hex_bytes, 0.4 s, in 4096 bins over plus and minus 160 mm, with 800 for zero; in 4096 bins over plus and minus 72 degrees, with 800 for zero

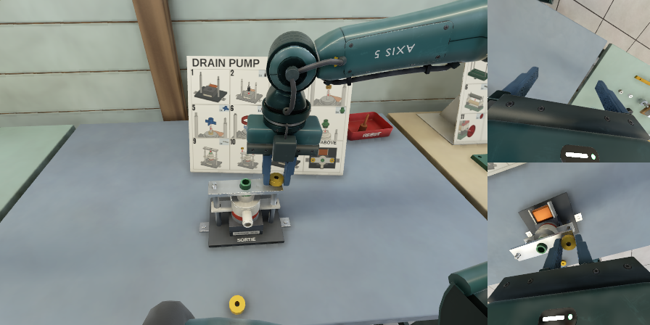R 61 315 311, 0 100 0, 100 0 -4, 26. L -436 251 181, 0 100 0, -96 0 -27, 110. Base. Head -16 42. Camera 1265, 0 67 75, 100 0 0

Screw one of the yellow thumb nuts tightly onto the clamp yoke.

7FD7FC8048007FED50FFF800800800800800800000800800800800800
